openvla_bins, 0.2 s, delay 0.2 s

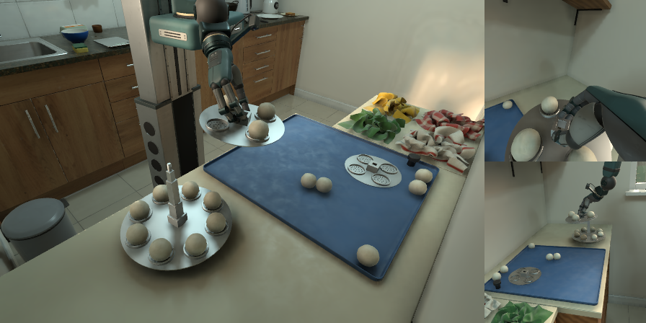R 1 -107 590, 46 80 38, -32 55 -77, 25, tips 14 25 125, 21 64 126, 4 66 125. Base. Camera 494, 3 -81 -59

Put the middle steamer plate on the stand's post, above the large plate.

106 142 108 126 138 136 26 128 128 128 128 128 128 128 128 128 128 128 128
